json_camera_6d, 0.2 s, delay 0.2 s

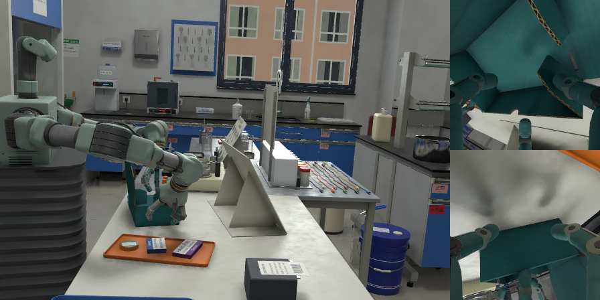R -208 213 1518, -42 67 61, -82 -56 5, 76, tips 0 -45 147, 39 23 146, -40 24 146. L -246 149 1722, 10 94 -32, -28 33 90, 78, tips 0 48 147, 41 -23 147, -41 -23 146. Base. Camera 1389, 5 -98 -17
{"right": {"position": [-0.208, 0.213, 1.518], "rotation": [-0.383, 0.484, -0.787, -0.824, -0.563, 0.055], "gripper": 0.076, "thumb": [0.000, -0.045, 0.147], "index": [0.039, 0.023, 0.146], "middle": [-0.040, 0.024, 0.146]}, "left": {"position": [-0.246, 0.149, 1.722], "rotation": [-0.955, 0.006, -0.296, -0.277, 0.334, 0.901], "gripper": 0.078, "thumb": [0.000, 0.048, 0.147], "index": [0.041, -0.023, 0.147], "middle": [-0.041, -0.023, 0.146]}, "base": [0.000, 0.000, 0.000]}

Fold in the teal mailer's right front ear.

{"right": {"position": [-0.210, 0.227, 1.519], "rotation": [-0.383, 0.443, -0.811, -0.826, -0.558, 0.085], "gripper": 0.060, "thumb": [0.000, -0.045, 0.146], "index": [0.039, 0.023, 0.147], "middle": [-0.022, -0.006, 0.140]}, "left": {"position": [-0.219, 0.155, 1.703], "rotation": [-0.955, 0.005, -0.296, -0.277, 0.336, 0.900], "gripper": 0.077, "thumb": [0.000, 0.046, 0.146], "index": [0.041, -0.023, 0.147], "middle": [-0.041, -0.023, 0.146]}, "base": [0.000, 0.000, 0.000]}
